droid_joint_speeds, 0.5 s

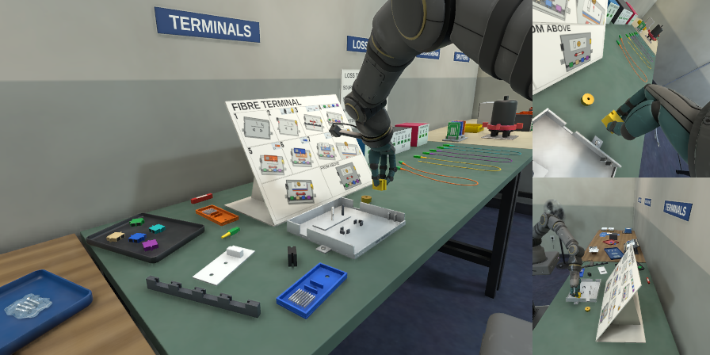R joints 29 50 -25 70 -17 42 68, 420 -460 80, 1 0 -100, -15 -99 0, 9, tips 14 24 104, 14 46 106, 1 43 104. Torso joints 472. Base. Camera 174 239 292, 63 -73 -27, -76 -65 -5

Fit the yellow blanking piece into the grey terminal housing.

[-0.06, 0.19, -0.01, -0.18, 0.02, 0.07, 0.14, 1.00, -0.004, 0.000, 0.000, 0.000, 0.000, 0.000, 0.000, 0.000, 0.000, 0.000, 0.000, 0.000, 0.000]
